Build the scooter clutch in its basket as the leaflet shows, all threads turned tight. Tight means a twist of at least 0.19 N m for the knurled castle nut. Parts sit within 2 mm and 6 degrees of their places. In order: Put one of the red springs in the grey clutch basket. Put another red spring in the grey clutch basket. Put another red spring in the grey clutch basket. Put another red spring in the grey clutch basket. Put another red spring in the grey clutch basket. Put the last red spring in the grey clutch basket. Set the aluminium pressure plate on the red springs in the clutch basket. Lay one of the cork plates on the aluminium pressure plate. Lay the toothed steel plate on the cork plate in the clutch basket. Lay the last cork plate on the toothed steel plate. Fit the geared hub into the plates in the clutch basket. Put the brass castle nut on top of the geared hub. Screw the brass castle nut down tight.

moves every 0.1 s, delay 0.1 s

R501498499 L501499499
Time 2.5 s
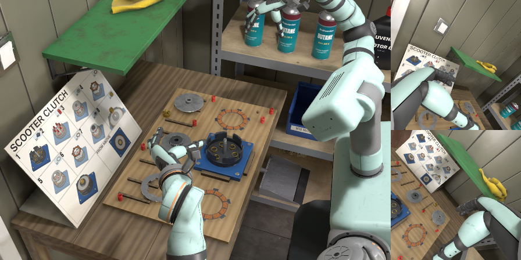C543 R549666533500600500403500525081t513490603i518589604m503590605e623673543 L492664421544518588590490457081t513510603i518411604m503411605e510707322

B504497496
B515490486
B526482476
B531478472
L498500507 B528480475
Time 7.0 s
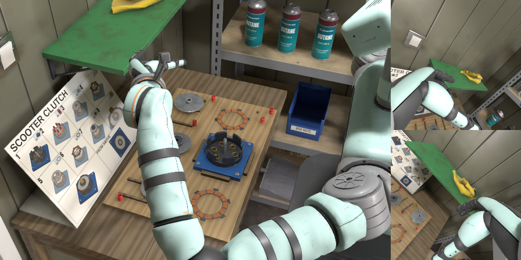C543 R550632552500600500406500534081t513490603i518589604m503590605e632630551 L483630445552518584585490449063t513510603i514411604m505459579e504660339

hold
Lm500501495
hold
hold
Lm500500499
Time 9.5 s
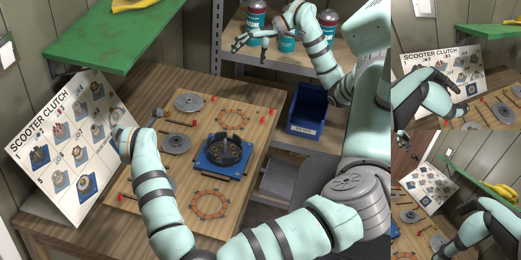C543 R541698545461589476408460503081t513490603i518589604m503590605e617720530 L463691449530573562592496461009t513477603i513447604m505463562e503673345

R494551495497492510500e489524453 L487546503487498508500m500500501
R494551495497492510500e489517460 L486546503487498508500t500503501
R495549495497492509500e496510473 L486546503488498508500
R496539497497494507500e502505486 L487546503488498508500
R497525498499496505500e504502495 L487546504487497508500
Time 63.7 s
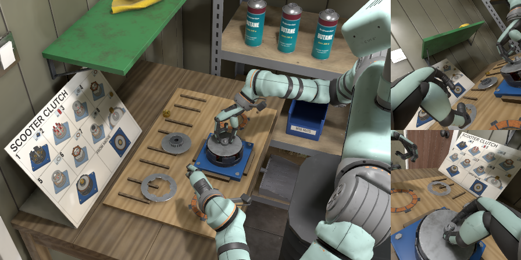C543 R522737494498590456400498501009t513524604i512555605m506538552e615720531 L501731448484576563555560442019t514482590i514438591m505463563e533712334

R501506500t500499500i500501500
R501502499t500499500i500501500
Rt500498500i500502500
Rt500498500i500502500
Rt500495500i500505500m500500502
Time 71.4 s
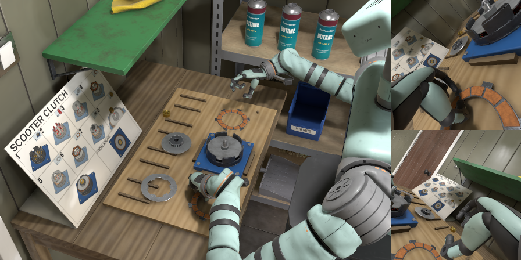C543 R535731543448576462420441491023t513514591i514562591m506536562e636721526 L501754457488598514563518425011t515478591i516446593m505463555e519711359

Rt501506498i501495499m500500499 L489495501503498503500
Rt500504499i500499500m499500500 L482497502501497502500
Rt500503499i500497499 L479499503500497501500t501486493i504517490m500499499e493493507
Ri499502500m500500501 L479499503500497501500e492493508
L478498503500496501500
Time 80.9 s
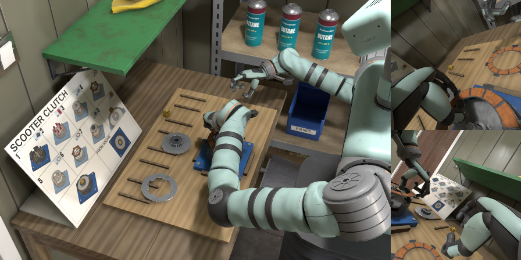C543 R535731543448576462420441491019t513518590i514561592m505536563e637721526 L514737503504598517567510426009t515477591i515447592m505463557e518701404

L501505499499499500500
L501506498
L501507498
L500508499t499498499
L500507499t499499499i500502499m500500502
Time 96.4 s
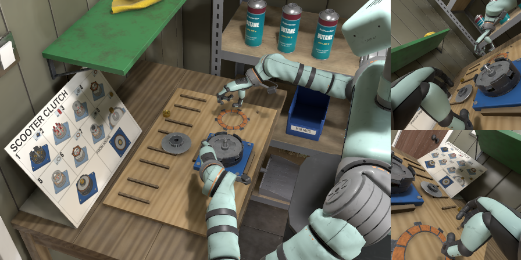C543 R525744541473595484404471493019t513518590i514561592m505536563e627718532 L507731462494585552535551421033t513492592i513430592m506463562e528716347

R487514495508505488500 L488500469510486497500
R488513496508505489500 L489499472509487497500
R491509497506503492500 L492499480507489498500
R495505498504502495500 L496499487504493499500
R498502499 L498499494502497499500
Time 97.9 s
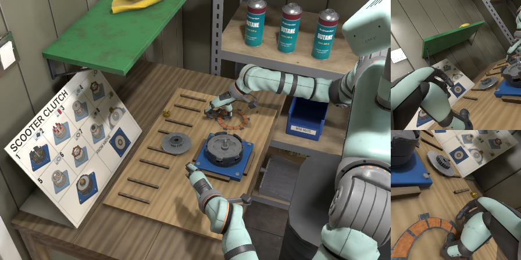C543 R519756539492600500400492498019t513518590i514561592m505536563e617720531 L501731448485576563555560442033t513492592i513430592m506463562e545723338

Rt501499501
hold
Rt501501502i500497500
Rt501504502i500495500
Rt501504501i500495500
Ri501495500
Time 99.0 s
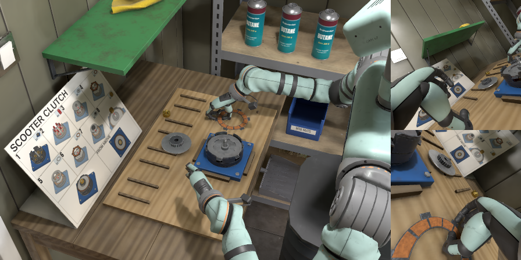C543 R519757539492600500400492498011t513522590i515554592m505536563e617720531 L501731448485576563555560442033t513492592i513430592m506463562e545723338

Rt501503499i501494498
Ri501493498m500500497
Rt501504499
Rt501505499i502492497m500500498
hold
Rt501506498i502491496m500500498
hold
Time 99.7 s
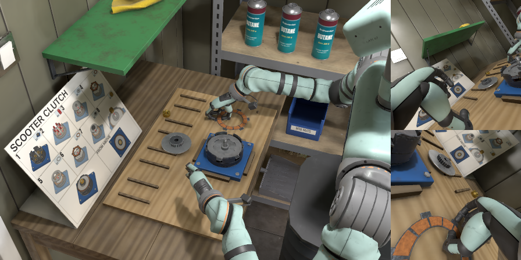C543 R519756539492600500400492498011t514522590i515555592m506536559e617720531 L501731448485576563555560442033t513492592i513430592m506463562e545723338

Rt501507497i501490495
R501501499
R501499499500500502500t501508497i501488495m500501499
R501498500500500503500
R501496500500500505500t501509496i502487494m500500498
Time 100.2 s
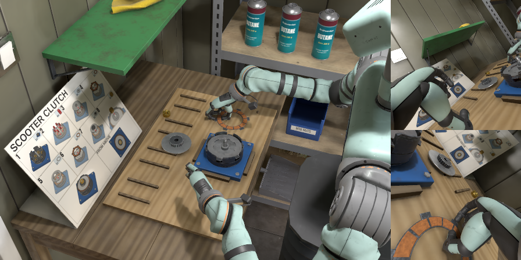C543 R519756539491600500400491498011t514523590i515555592m506537557e618720531 L500731448485576563555560442033t513492592i513430592m506463562e545723338

R502494499500500506500
R502494499500500505500t501511495i503486492m500500498e506504495
R501495500500500504500
R499494502500501505500
R496494505500503505500t501513494i502485491
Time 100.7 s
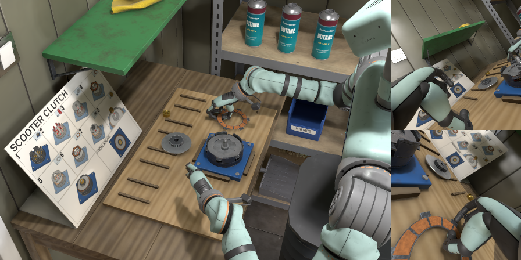C543 R519755540483598500402483498011t514523590i515554593m506537555e621721529 L501731448485576563555560442033t513492592i513430592m506463562e545723338

R491495510500506504500
R487497513500508502500t501514493i503483490m500500499
R485499515500509500500
R484499516501509500500
R485498515501508501500
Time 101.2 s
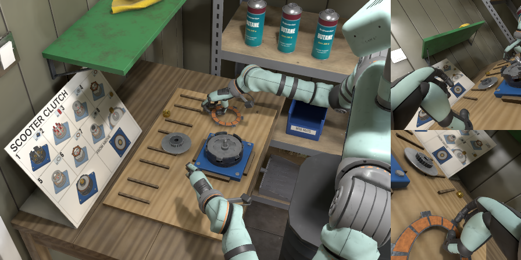C543 R513753546478598502403478510011t514523591i514555593m506537554e616723528 L501731448484576563555560442033t513492592i513430592m506463562e545723338

R487498514500508501500
R488498514500508500500
R488498514501508500500
R488498513501508500500
R488498512501507500500
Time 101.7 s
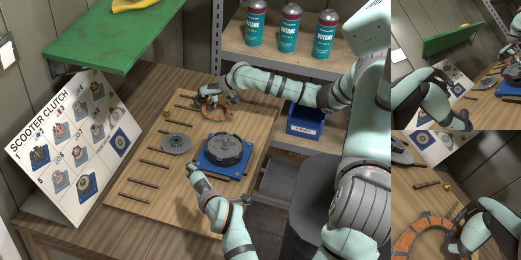C543 R505753554478597505406478525011t514523591i514555593m506537553e606722527 L501731448484576563555560442033t513492592i513430592m506463562e545723338

R491500509500506499500
R495501506499504498500
R497500503500502498500
R499501501500501498500
hold
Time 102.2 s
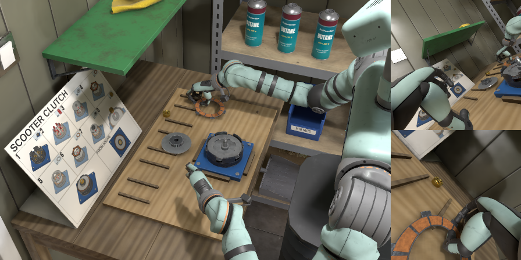C543 R500754559482598507408480533011t514523590i514555593m506537553e600721526 L501731448484576563555560442033t513492592i513430592m506463562e545723338

hold
Rt500510496i503487493
Rt500504499i501495498
Rt500499500i499500500
Rt500498500i499501500
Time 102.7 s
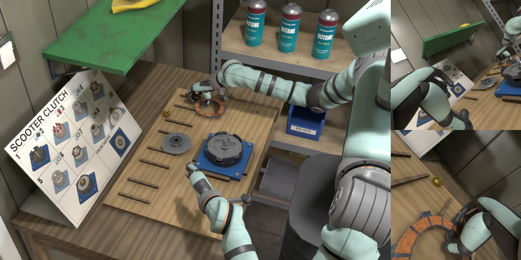C543 R500754559483598506408482534011t514523590i516555593m506537553e599721526 L501731448485576563555560442033t513492592i513430592m506463562e545723338

Rt500497501i499502500
Rt500497500i500504500
Rt499494500i499508499m500500501
Rt499497500m500499505
Ri500503499m500499506
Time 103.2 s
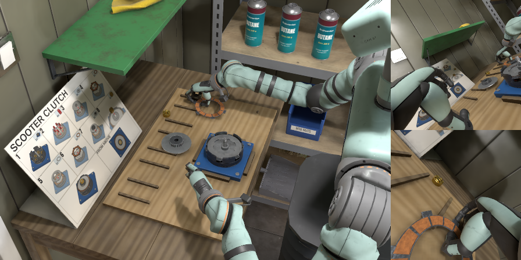C543 R500754559483598506408482534016t514519590i514559593m506537553e599721526 L500731448485576563555560442033t513492592i513430592m506463562e545723338

Ri500500499m500499506
Rm500500505
hold
hold
R501499500496500501500
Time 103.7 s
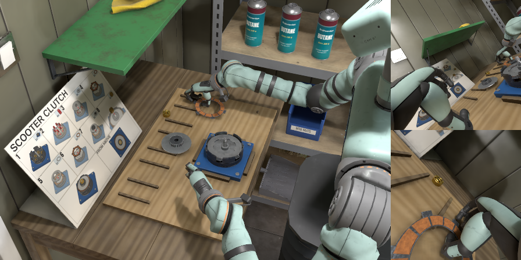C543 R500754559483598506408481534019t513517591i514562592m506536562e599721526 L501731448485576563555560442033t513492592i513430592m506463562e545723338

R501499500493500502500
R500499500492500502500
R500500500493500502500
R501499500496499501500
hold
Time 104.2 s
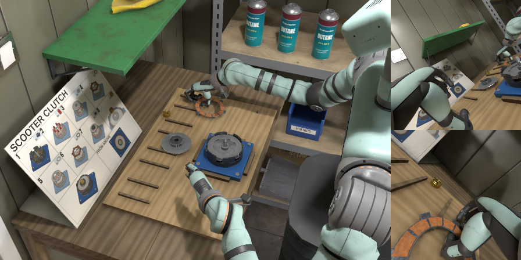C543 R500755559480598496408483536019t513517591i514562591m506536562e599720527 L501731448485576563555560442033t513492592i513430592m506463562e545723338

hold
Rt501503500i501497500
Rt501505500i501495500
hold
Ri500495500
Ri500495500
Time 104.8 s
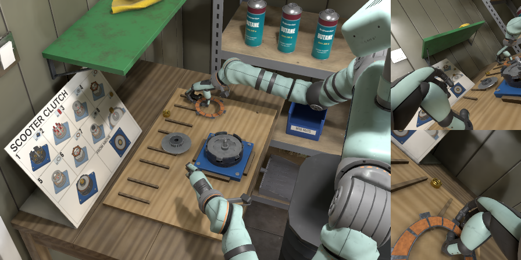C543 R500755559480598494408483535014t514521591i515558591m506536562e599720528 L501731448485576563555560442033t513492592i513430592m506463562e545723338

Rt500502500i500495500
Rt500500499i501498499
Rt500504497i501495497m500500498
Rt501508497i502493496m500500497
Ri501493497
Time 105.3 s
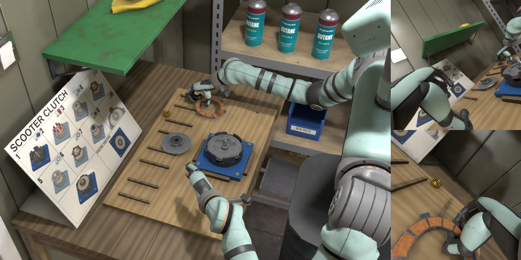C543 R500755559480598494408483535011t514522590i515554591m506536561e599720528 L501731448485576563555560442033t513492592i513430592m506463562e545723338

Rt501509498i501491497m500500497
Rt501509497m500500497
Rt501508497i501492497
Rt501505498i501495498m500500497
Rt500503499i500497499m500501498
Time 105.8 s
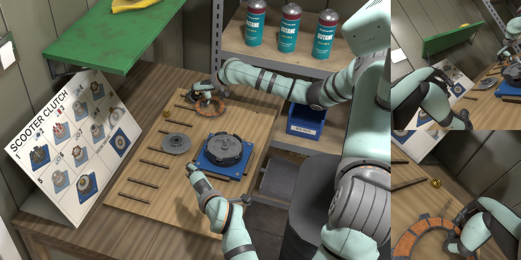C543 R500755559480598494408483535009t514523590i515553591m506536557e599720528 L501731448485576563555560442033t513492592i513430592m506463562e545723338

hold
R501496499m500500501
R501494499
R501490500i501496498m500500502
R500486500
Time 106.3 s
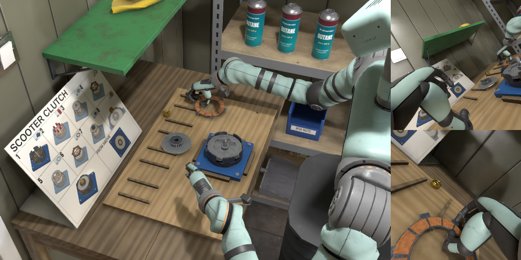C543 R500754559480598494408483535010t514523591i515554592m506537556e599720528 L500731448485576563555560442033t513492592i513430592m506463562e545723338

R500485499
R501487499
R501491500
hold
hold
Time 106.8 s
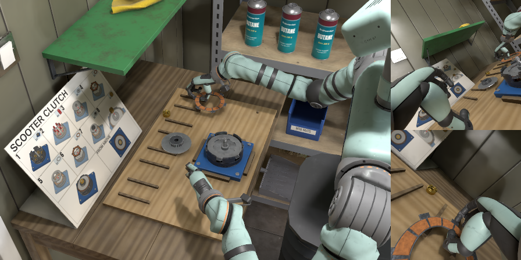C543 R500748559480598494408483535010t514523591i515554592m506537557e599719529 L501731448485576563555560442033t513492592i513430592m506463562e545723338

hold
R501494496
R502488491499499500500
R504485479499496500500e503504496
R505484467500492500500
R506485458500490499500
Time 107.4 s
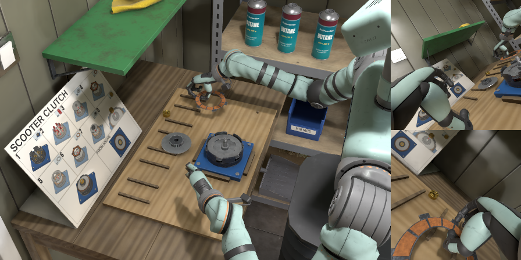C543 R501744553480598493406483531010t514523591i515554592m506537557e601720528 L500731448485576563555560442033t513492592i513430592m506463562e545723338

R507486453499489499500
R508487450499489499500
R507487450499489499500
R507488450499489499500
R507488450499488499500e499505491
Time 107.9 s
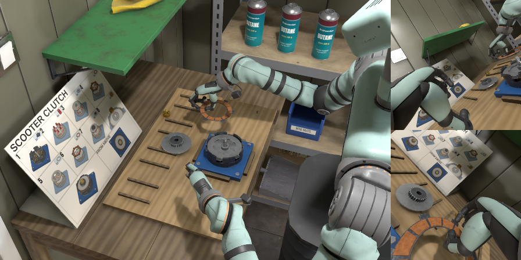C543 R504738530483598490402484514010t514523591i515554592m506537557e604723525 L501731448485576563555560442033t513492592i513430592m506463562e545723338

R508488450499488499500e496505491
R508488451498489499500
R507489452498489499500
R506491455499489500500
R505500465499491500500
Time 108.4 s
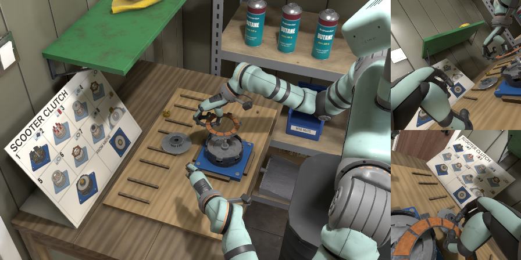C543 R508732503487598485401486494010t514523591i515554592m506537557e602725521 L501731448485576563555560442033t513492592i513430592m506463562e545723338

R504509477499494499500
R503512488
R502511496
R501506500
hold
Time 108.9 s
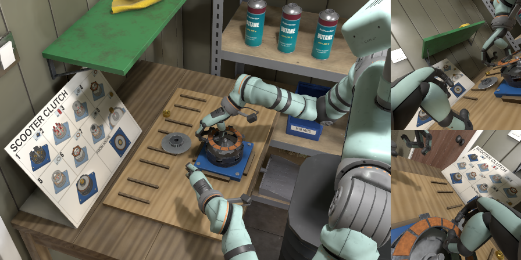C543 R510736492489598483402486485010t514523591i515554592m506537557e603727518 L500731448485576563555560442033t513492592i513430592m506463562e545723338

hold
hold
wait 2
R501498501
hold
hold
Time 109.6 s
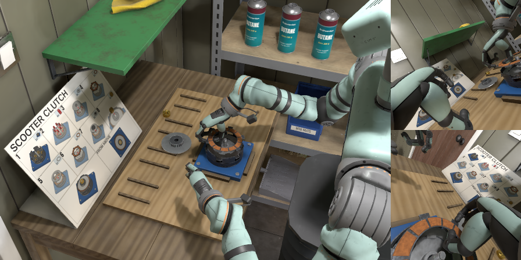C543 R510737492489598483402486485010t514523591i515554592m506537557e603727518 L500731448485576563555560442033t513492592i513430592m506463562e545723338

hold
R501502499
R501505499e503504494
R502508500501501500500
R501509500t500502499
R501508499t500501500i500499500
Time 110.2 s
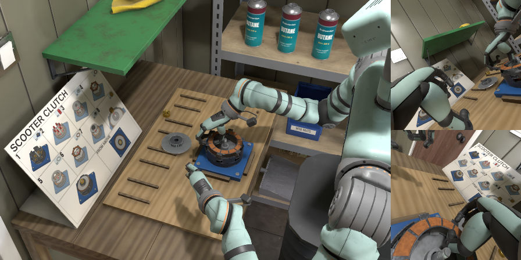C543 R510740492489598484402486485010t514523591i515554592m506537557e604728516 L500731448485576563555560442033t513492592i513430592m506463562e545723338

R501507499t500499500i500501500
R501503499500500501500t500498500
Rt500497500i500502500
Ri500503500
R501501500t501496500
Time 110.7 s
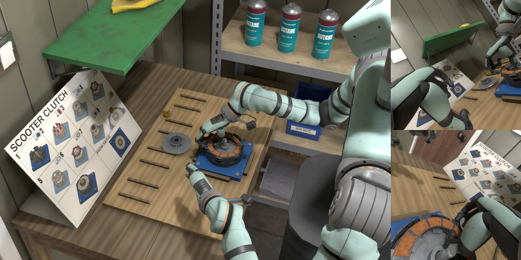C543 R510742492488598484402486485011t513523590i515555592m506537557e605729515 L501731448485576563555560442033t513492592i513430592m506463562e545723338

R501500500
Rt501496501
Rt501496501
Rt501495501
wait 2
R502494500t501495501
R502486500t500491501i499504500
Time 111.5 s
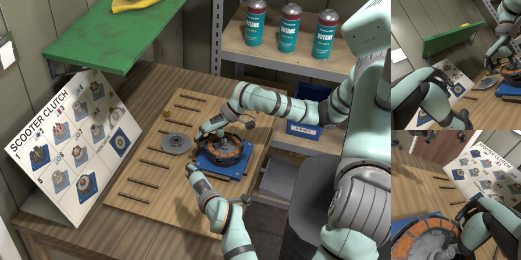C543 R509742492489598484402486485014t514521590i515558592m506537557e605729515 L500731448485576563555560442033t513492592i513430592m506463562e545723338

R499475501t500486500i498509499m500500503
R495468504500500500500t499485499i498510499m500499504
R488468509500500498500t499487499
R481473512t499499499m500500503
R482481511500499499500t500504499i500501500
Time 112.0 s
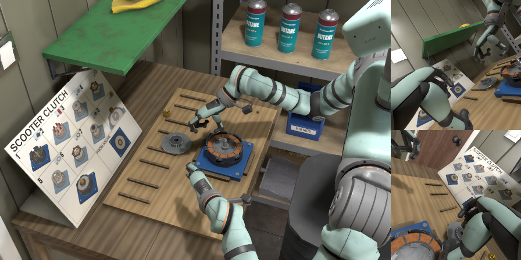C543 R504727495490598484402488485034t513505591i513568591m506536561e594723522 L501731448484576563555560442033t513492592i513430592m506463562e545723338

R488488508500499499500t500506499
R495493503
R500497500
Re499502496
hold
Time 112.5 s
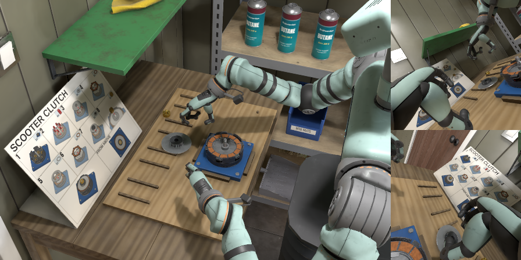C543 R501724498491598484402489484029t513511590i513568591m506537562e590720523 L501731448485576563555560442033t513492592i513430592m506463562e545723338

hold
hold
Rt501499503i500502504m499500503
Rt503493510i502509512m499504519
Rt500486513i503517513m499523537
Rt499482510i505517508m500544538
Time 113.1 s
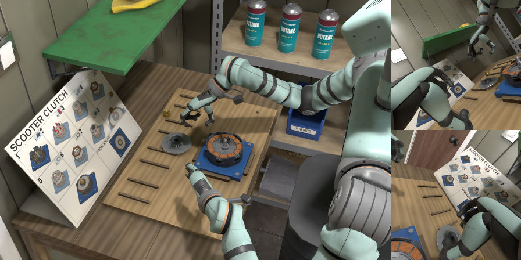C543 R501724498491598484402488484036t514508597i513574599m505537573e590720522 L500731448485576563555560442033t513492592i513430592m506463562e545723338

Rt499486504i505511502m498544525
Rt500491500i504504500m502535508
Rt500496499m501518500
hold
Rt499501501i501499501m501500500
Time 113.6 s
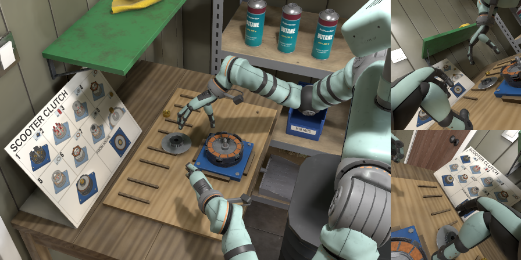C543 R501724498491598484402489484081t513490603i519589604m505588605e590720522 L500731448485576563555560442033t513492592i513430592m506463562e545723338

R498501502500500499500t499510501i501490501m501492500
R494506504i500485501m500487500
R487515509500500497500t500513501m500488500
R479524514500499496500t500506500i500497499m500495500
R474529517500499495500t500501500i500501500
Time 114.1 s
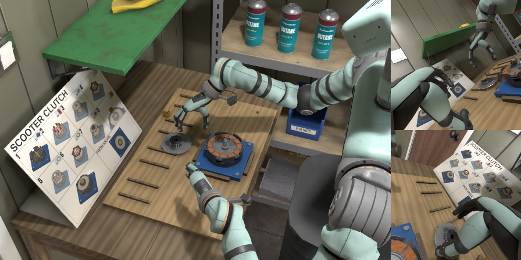C543 R496730501495598483402492484062t513502605i520575605m505577605e588720522 L501731448484576563555560442033t513492592i513430592m506463562e545723338

R472530517500499495500t500506500i500497500m500496500
R477525514500499496500t500502500i500498500m500497500
R486516510t500506500i500497500m500498500
R493508505501500499500t500499500i501500500
Rt500499500
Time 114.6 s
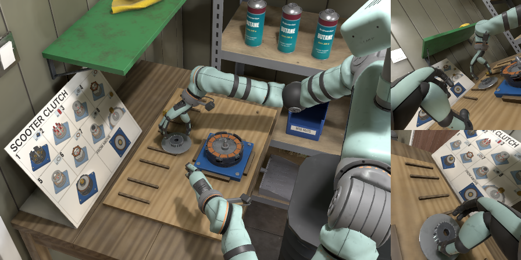C543 R484744508503598483402500482054t513507605i520573605m505574605e577715520 L500731448485576563555560442033t513492592i513430592m506463562e545723338

hold
hold
R501499500i499500500
R500505500
R500511500500501501500t500503500i500497500m500497500
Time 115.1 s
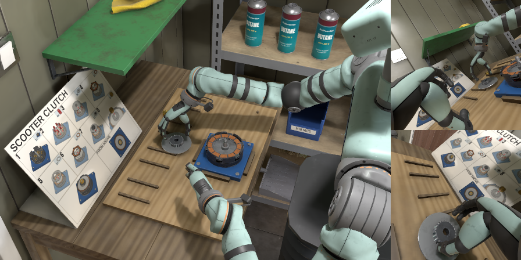C543 R484744508503599483402500482056t513505605i520573605m505574605e577715520 L500731448485576563555560442033t513492592i513430592m506463562e545723338

R501512500t500504500i500498500m500498500
R502511500500501500500t501513499i500494500m500494499
Rt500502500i500498500m500499500
R501500499t500499500i500499500m500499500
Rt500498500i500498500m500498501
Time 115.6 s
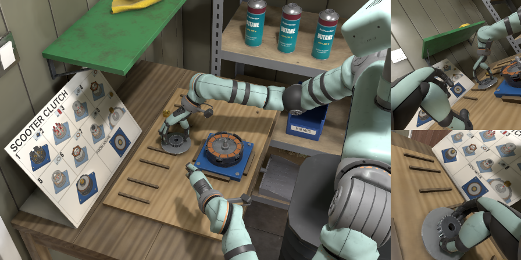C543 R484750508502599483401500484047t513510604i520568605m505569605e578717519 L501731448485576563555560442033t513492592i513430592m506463562e545723338

Ri500495500m500495501
hold
Ri500495500m500495500
Ri500501500m500495500
Rm500495500
Ri500502500m500495500
R501500500t500507500i500496500m500498500
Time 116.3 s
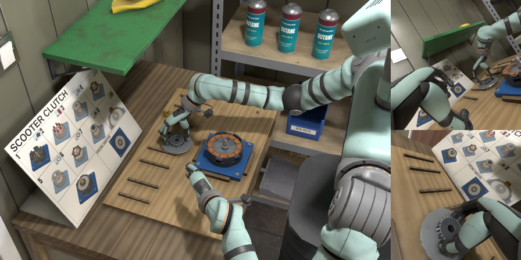C543 R484750508502599483401499484044t513509604i520566605m505565605e578717519 L500731448485576563555560442033t513492592i513430592m506463562e545723338

Rt501520498i499489499m500493498
Rt502531493i499484497m499488496
Rt502533491i499486496m499486495
Rt502533490i498484496m499484495
Rt502532491
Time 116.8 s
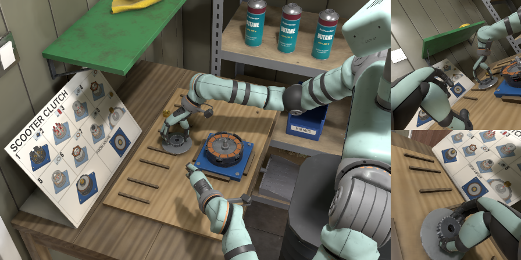C543 R484750508502599483401500484039t514512604i520563605m505563605e578717519 L501731448485576563555560442033t513492592i513430592m506463562e545723338

hold
hold
R501491500
R502482500
R509471497e502499504
